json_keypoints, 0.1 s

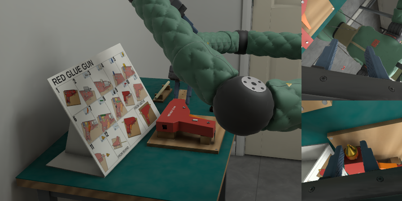R 699 -59 59, 10 49 -87, -99 13 -3, 31. L 669 79 316, -59 -38 -71, -61 -38 70, 50. Base. Camera 575 1326 594, 16 -92 -36, -99 -16 -3
{"right": {"points": [687.6, -118.0, 163.3, 724.4, -62.8, 60.2, 673.8, -55.9, 58.5]}, "left": {"points": [739.8, 124.5, 401.5, 648.1, 65.4, 340.5, 690.7, 92.0, 291.1]}, "base": [0.0, 0.0, 0.000]}

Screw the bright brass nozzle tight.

{"right": {"points": [657.1, -114.3, 157.7, 713.3, -61.4, 64.6, 684.2, -57.4, 54.5]}, "left": {"points": [740.9, 124.1, 400.7, 649.0, 65.0, 339.8, 691.6, 91.6, 290.4]}}
